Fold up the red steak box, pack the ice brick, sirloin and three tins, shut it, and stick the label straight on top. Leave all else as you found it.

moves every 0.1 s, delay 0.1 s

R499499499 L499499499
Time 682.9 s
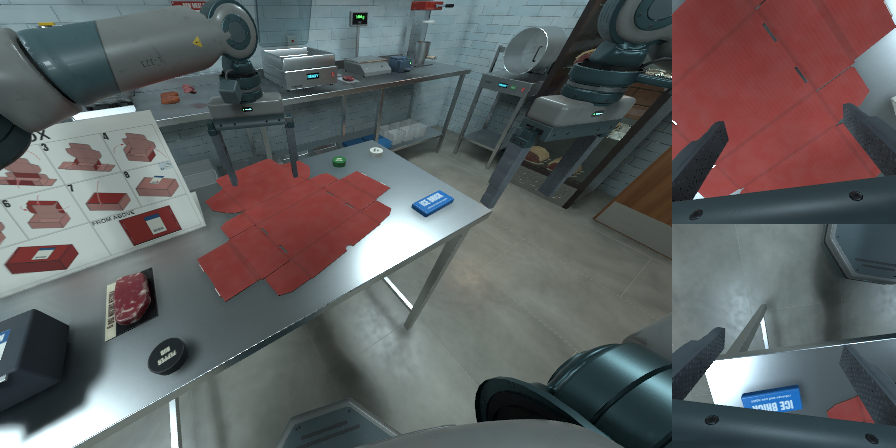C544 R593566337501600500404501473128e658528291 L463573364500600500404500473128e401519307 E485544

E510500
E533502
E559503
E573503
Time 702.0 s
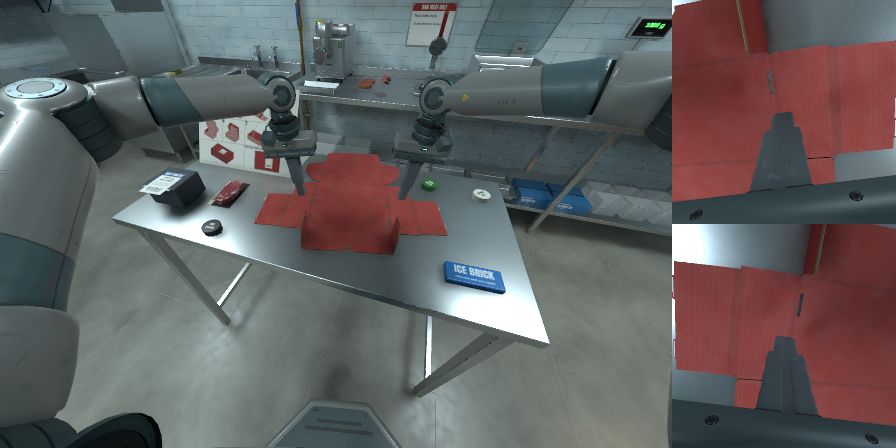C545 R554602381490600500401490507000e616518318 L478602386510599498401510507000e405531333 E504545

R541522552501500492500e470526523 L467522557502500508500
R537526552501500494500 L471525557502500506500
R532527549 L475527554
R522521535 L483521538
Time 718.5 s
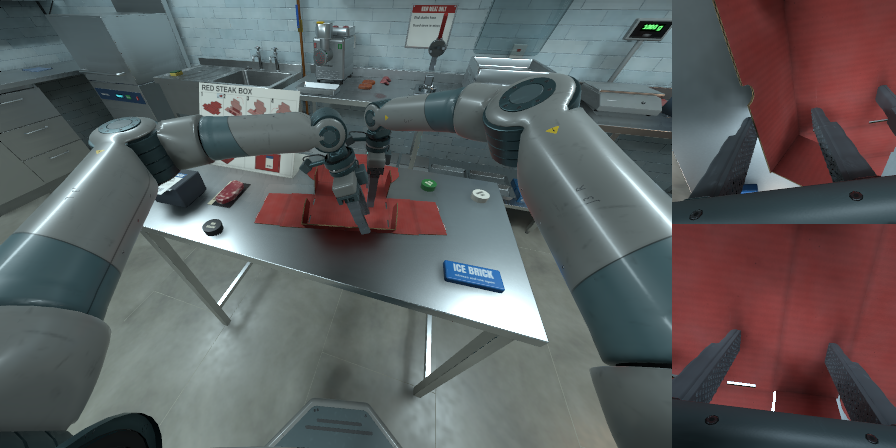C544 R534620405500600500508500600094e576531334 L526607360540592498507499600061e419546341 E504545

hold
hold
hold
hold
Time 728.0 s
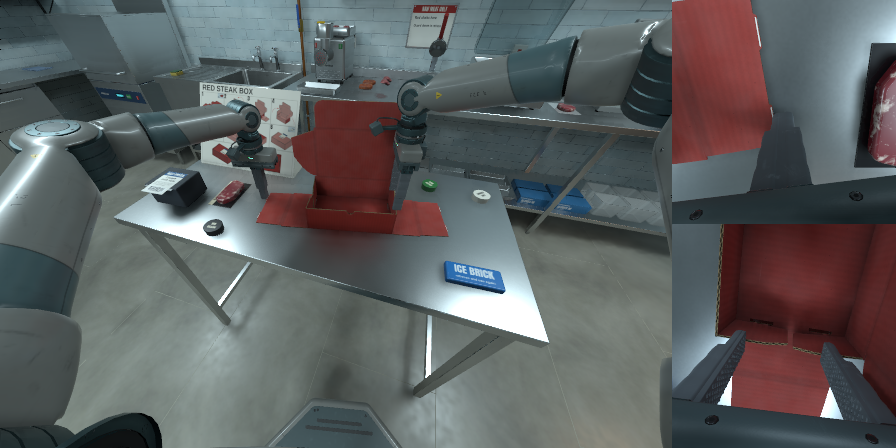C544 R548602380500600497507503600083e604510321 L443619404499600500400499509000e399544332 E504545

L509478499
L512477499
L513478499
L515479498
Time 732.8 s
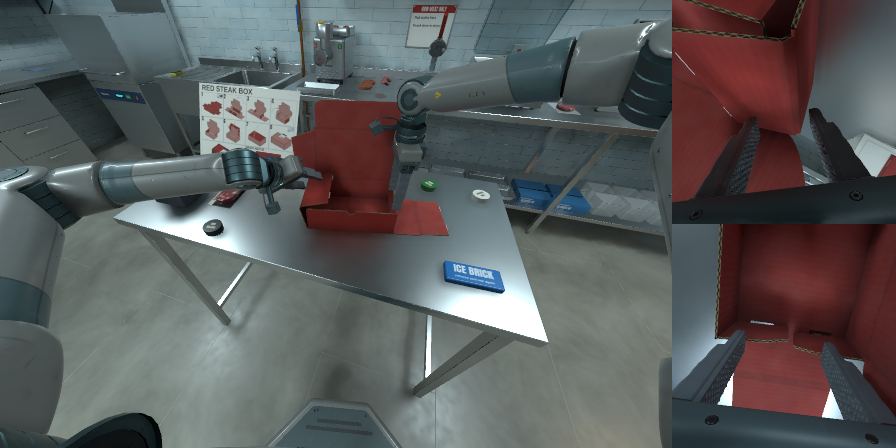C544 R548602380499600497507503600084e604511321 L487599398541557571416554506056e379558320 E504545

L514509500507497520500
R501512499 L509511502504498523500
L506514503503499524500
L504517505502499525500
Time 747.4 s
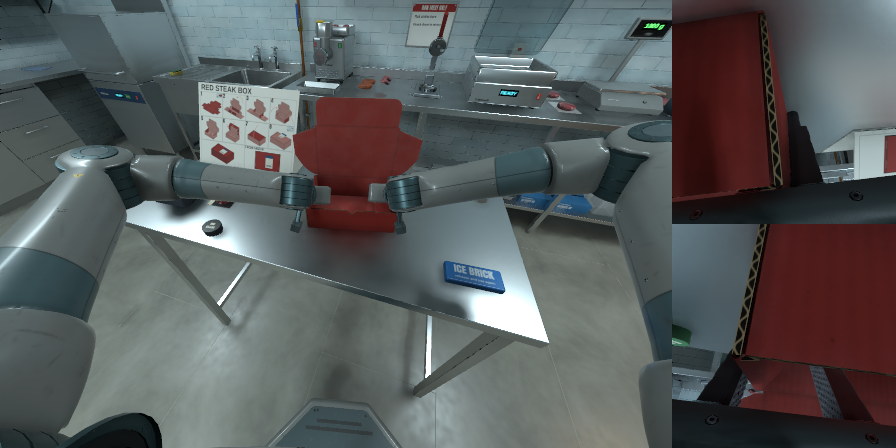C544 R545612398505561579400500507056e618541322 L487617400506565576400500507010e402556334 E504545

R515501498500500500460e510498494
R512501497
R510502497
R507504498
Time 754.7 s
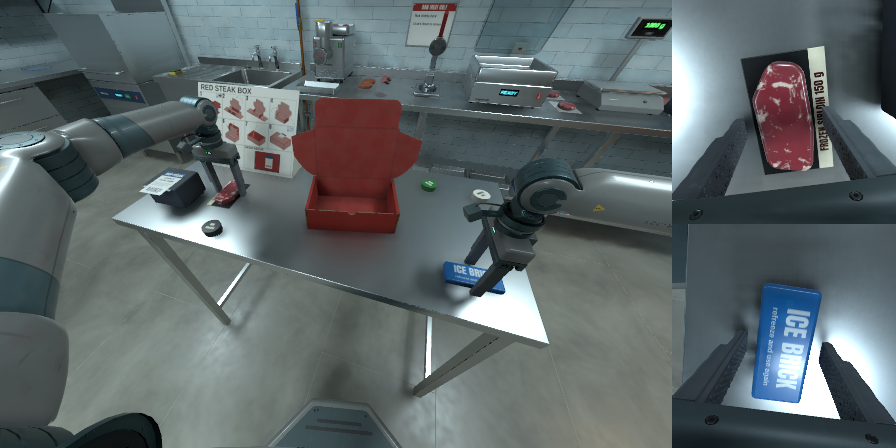C545 R589620324500600499525501597079e661545279 L413620407500600500403500523084e388547325 E504545

hold
hold
R499500500500500500460 L500500499500500500460
R499499499500500500460 L500499499500500500460
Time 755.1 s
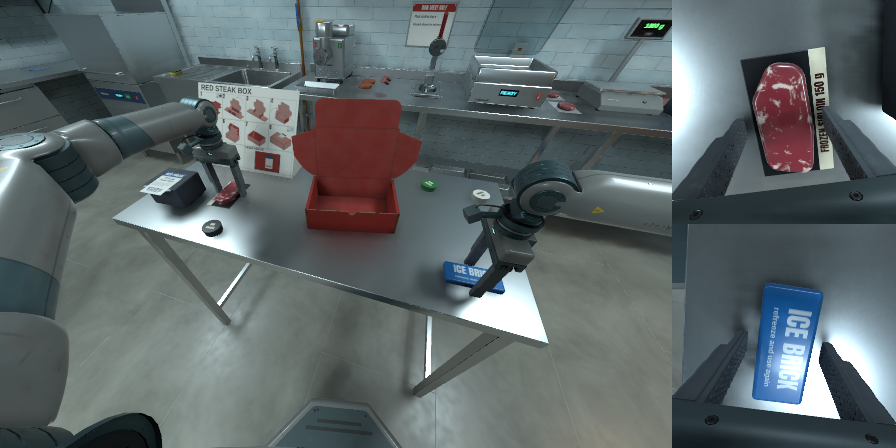C544 R589620324500600500525500597079e661545279 L413620407500600500403500523084e388547325 E504545

R500499499500500500460 L500499499500500500460
R500499499500500500490 L500499499500500500460
R500499499500500500490 L500499499500500500490
R500499499500500500490 L500499499500500500490
R499495499 L500496499500500500490
R498477500 L501478498500501500500
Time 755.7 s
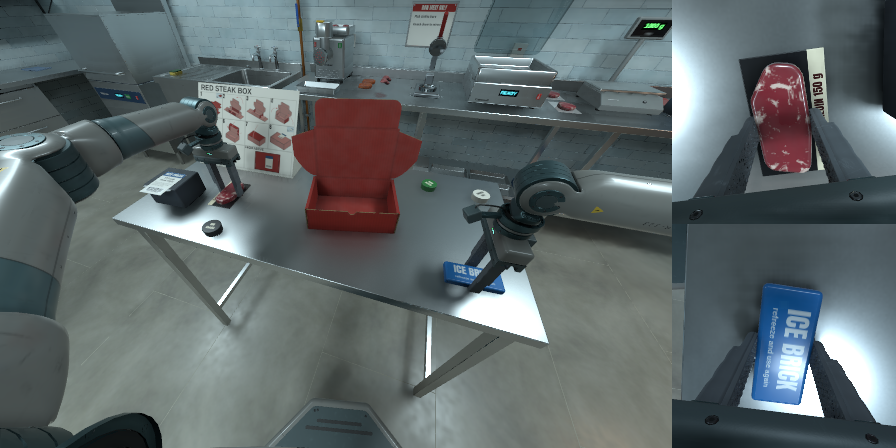C544 R589620324500600499525501597057e661545279 L413620407500600500403500523056e388547326 E504545

R495457503e495478505 L502460495500504500500
R484447511501499500500 L505452489501510500500
R471450521500497500500 L508456482500517500500e494477493
R458461531 L513467473500522500500
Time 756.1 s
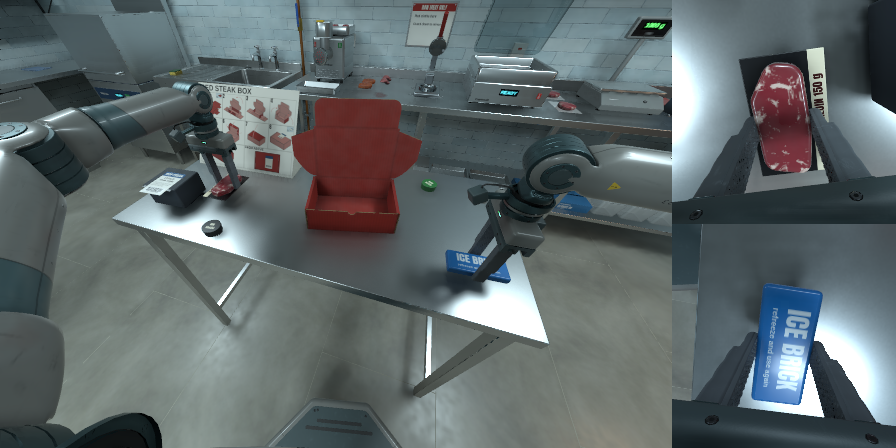C544 R585606327500600500524500597057e658538283 L414607405500600500405500532056e386541324 E504545

R450470538500496500500 L517477467499524500500
R446477540e453479554 L521483461499524500500
R445478540501496500500 L523485457499524500500
R445479539501497500500 L525486454500524499500
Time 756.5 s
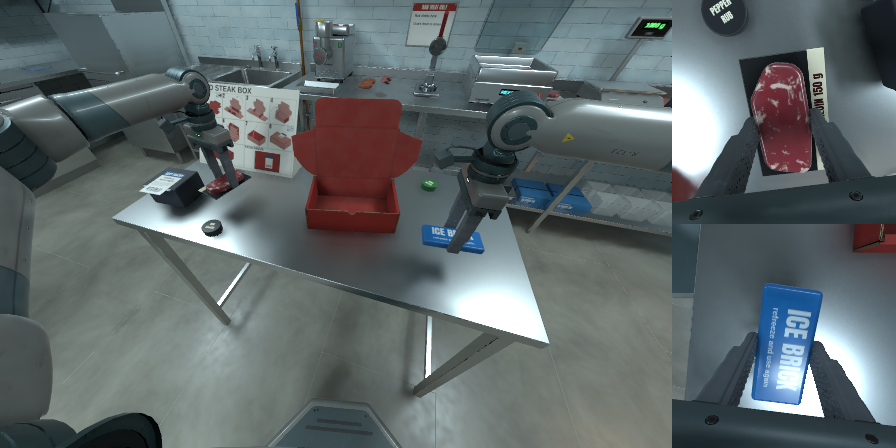C545 R570598338500600499521501598057e648532296 L420601395500600500415500553056e381537320 E504545

R445479539501497500500 L525487453500524499500
R444479539501497500500 L525487453499524500500
R444479539501496501500 L525487454499525500500e490495490
R443481539501496501500 L525487454499525500500e492493491
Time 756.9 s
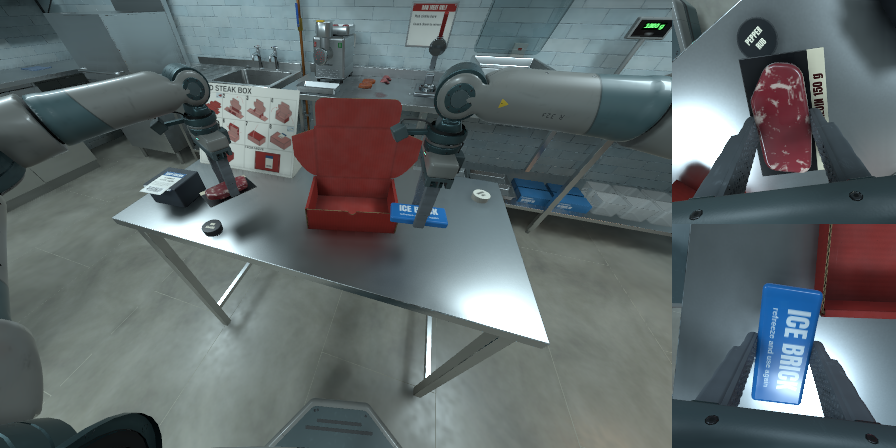C545 R552592351501600499517501599057e630527311 L428597381500600501433499574056e375536314 E504545

R444485539 L526488454499525500500e493494492
R443490540501497500500 L526488453499524500500e495495494
R443495541501497500500 L526488453499524499500e496495495
R444501541501496500500 L526487454499524499500
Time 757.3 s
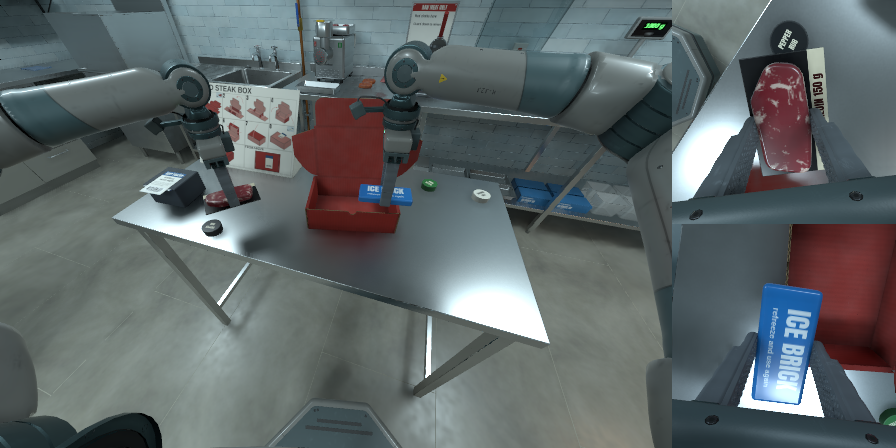C545 R531587365501600498513501599057e605524324 L437594365500600500459499591056e372533310 E504545

R446509540502496500500 L526487454499525500500
R451523537502496501500 L526487454499525500500
R459538531502496501500 L526487454500524500500
R472553522 L527487454500524500500
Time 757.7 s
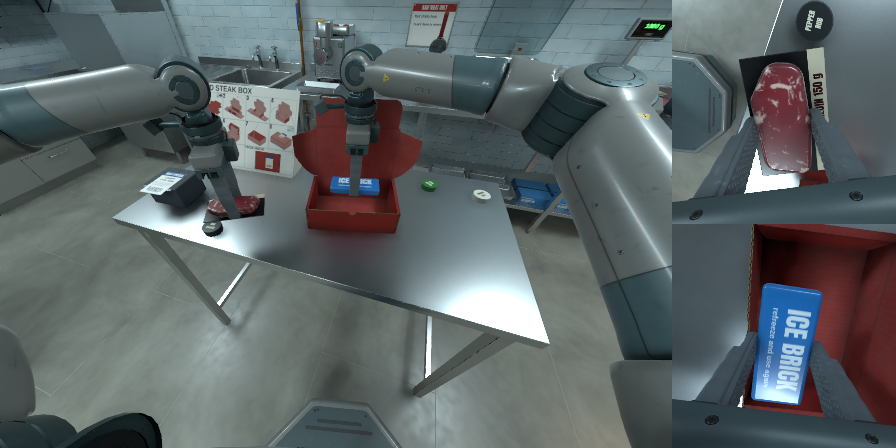C545 R516591376501600499509501600057e590526330 L444590352500600500482500598056e372532309 E504545

R485561513 L526488456499523500500
R494558506 L519491468499517500500
R499550501
R501539499 L505497492
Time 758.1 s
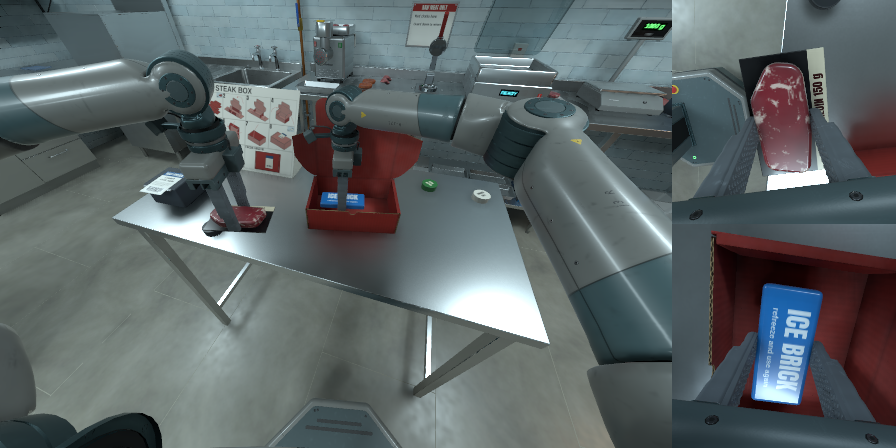C545 R510610381500600500507500600057e581537334 L451587340500600500505500600056e373530310 E504545

R501529499
R501517499500500500500
hold
hold
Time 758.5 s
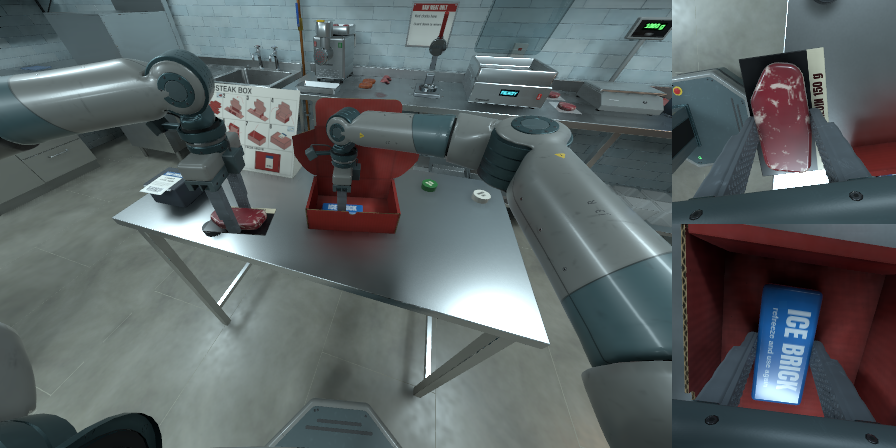C545 R510619381500600500507500600057e581543334 L452587339500600500507500600056e373530310 E504545

hold
R501500499
hold
L502498499
L503498499
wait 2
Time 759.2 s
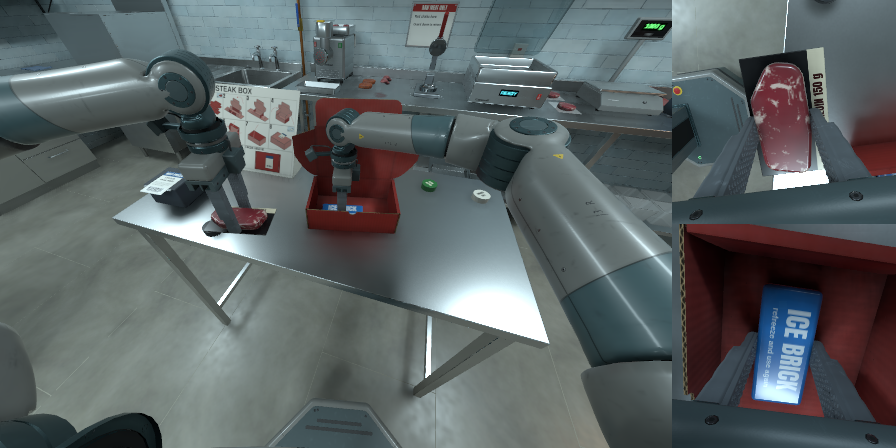C544 R510619381500600500507500600057e581544335 L452587339500600500507500600056e373530311 E504545

hold
hold
R501478499500500500517e498486499 L519499512e518496515
R501455499 L537500525e534493528
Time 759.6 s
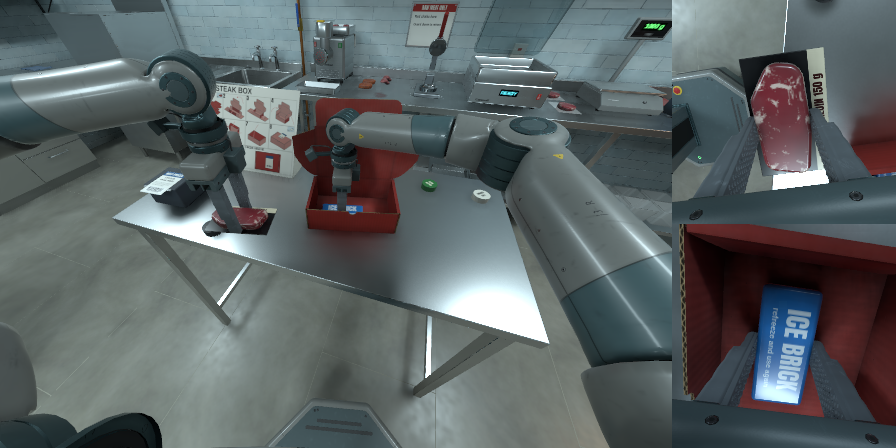C544 R510619381500600500507500600057e581544335 L453587339500600500507500600056e373530311 E504545

R501434499501503501500 L553500536e550492539
R504431498502506501500 L558500539e556494540
R516442496503512502500 L560500540e559497538
R529458495504517503500 L559500540e560500535
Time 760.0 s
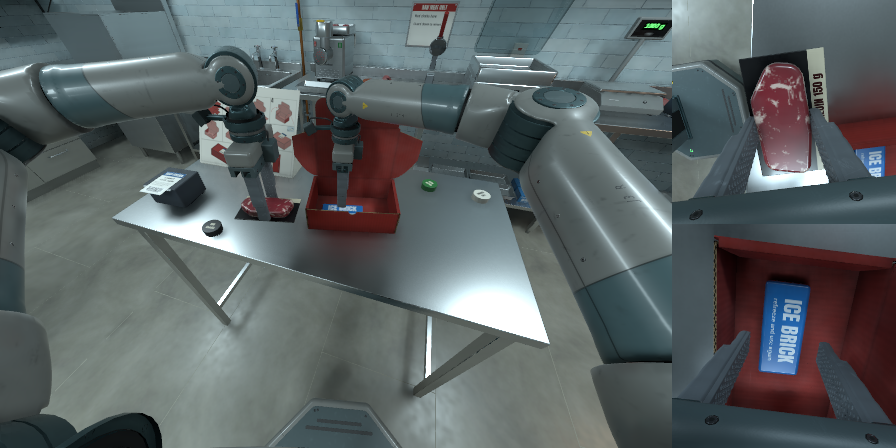C545 R510601381500600501511499599074e581533333 L468587351500600499507501600056e386527321 E504545

R547478495505520503500 L559500540e562501532
R561492496505520504500 L560500541e562501528
R569498498505519504500 L561500541e565500525
R572498499504519504500 L560502541501501500500
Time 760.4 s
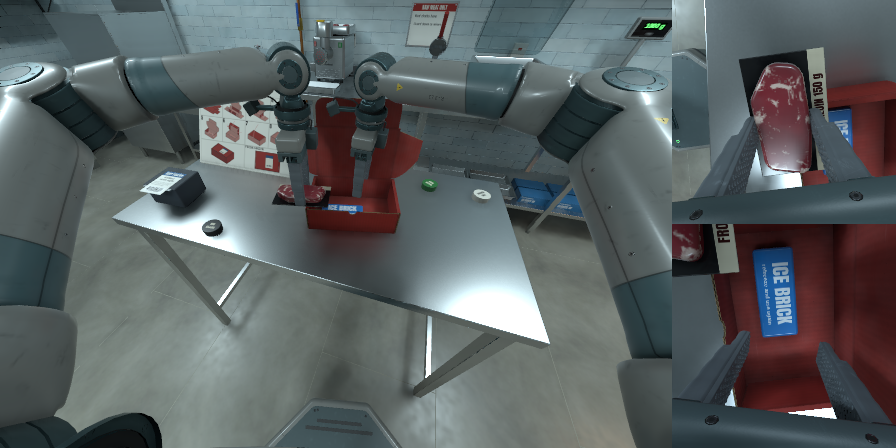C545 R525593381497600507532494595074e596527329 L487588364500600499507501600056e406526332 E504545

R573497500504519504500 L558508539
R572496501503519504500 L553517536
R572497505503519505500 L541534528
R570499511504520505500 L527548519e531529510
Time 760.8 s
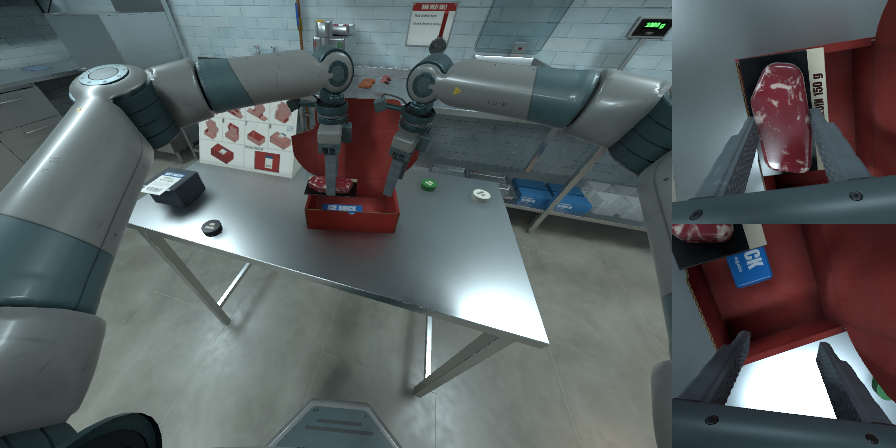C545 R548592381494599513552492585074e616528320 L504591377499600499508501600056e426528339 E504545

R566503522504520506500 L513554510e515531507
R560506532504521506500 L505551504e506530505
R552510543504520506500 L500541500501500499500e502525504
R545512552504520506500 L499531499e499520502
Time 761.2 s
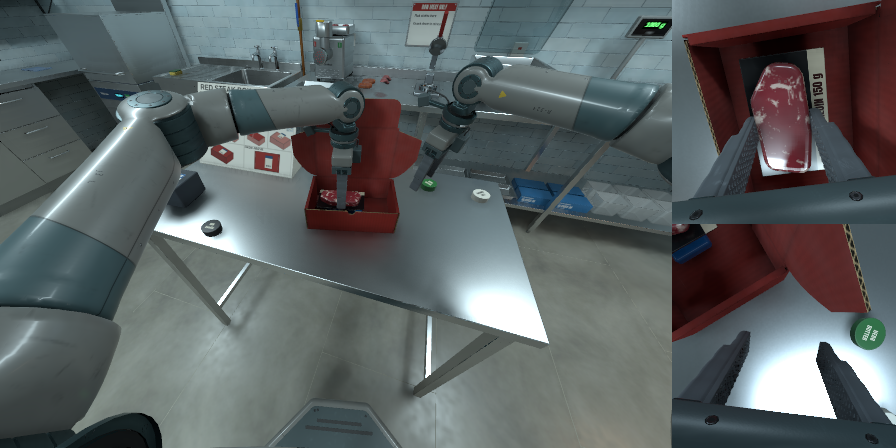C545 R571594391490598519572494569074e631533311 L509609381500600500508500600056e434539342 E504545

R539514557504519506500 L498518499e499512501
R535516559504519506500
R531521556504518506500
R528525549503516505500
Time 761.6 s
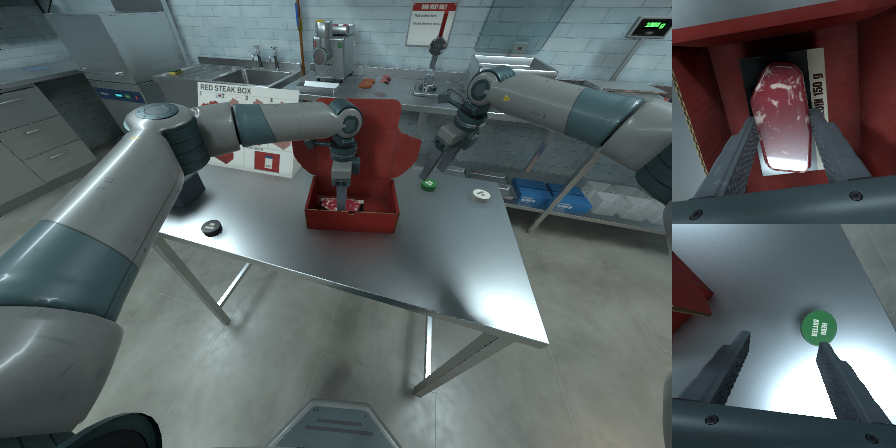C545 R582599408488596523584498554074e629537314 L509614381500600500508500600056e433541342 E504545

R518520533503511503500
hold
R502503506
hold
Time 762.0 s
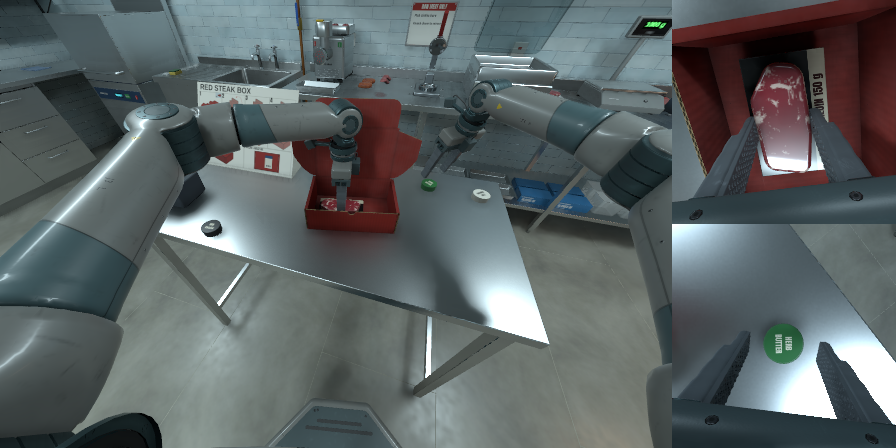C545 R588605418487595527590500544074e624542318 L509614381500600500508500600056e433541342 E504545

hold
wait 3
R498498499 L498499499
L497499499
hold
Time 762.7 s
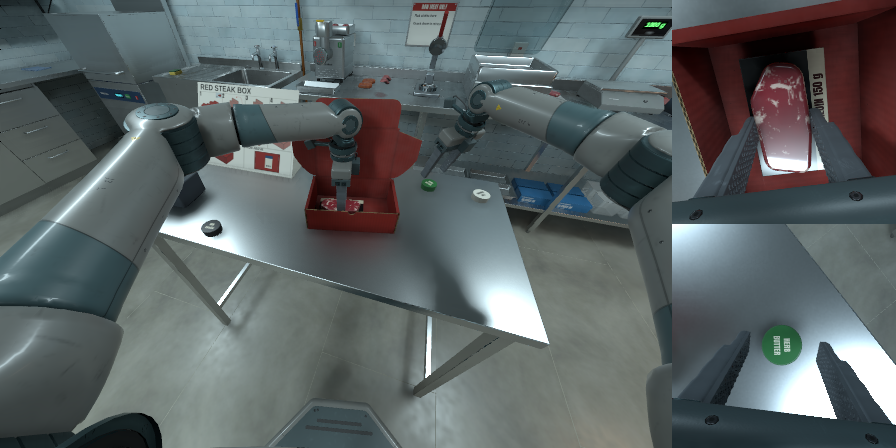C545 R588605419487595528590500543074e624542318 L509614381500600500508500600056e433541342 E504545

R498498499
hold
hold
hold
R499519500
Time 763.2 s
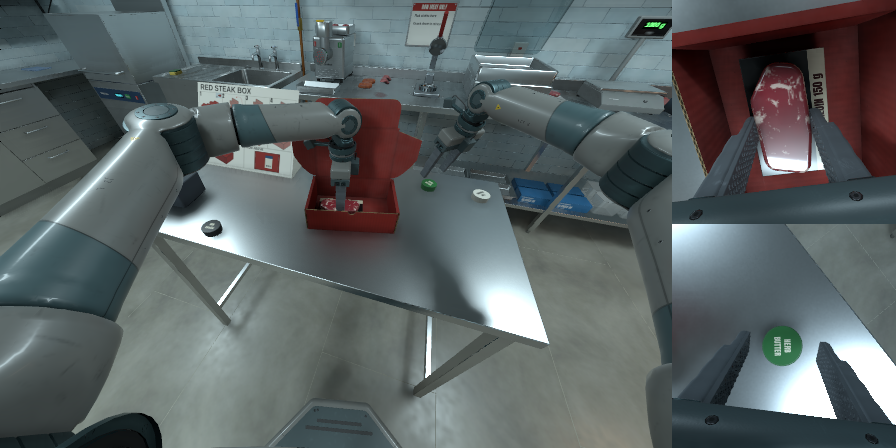C545 R588605419487595528590500543074e624542318 L509614381500600500508500600056e433541342 E504545

R499538501
R499543501
R499534500
R499518499
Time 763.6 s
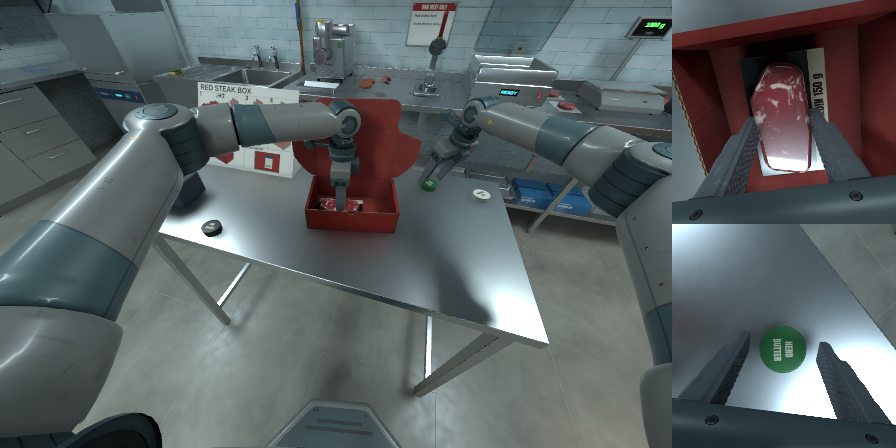C545 R588617420487595527590500543074e623548319 L509614381500600500508500600056e433541342 E504545

hold
hold
hold
hold
hold
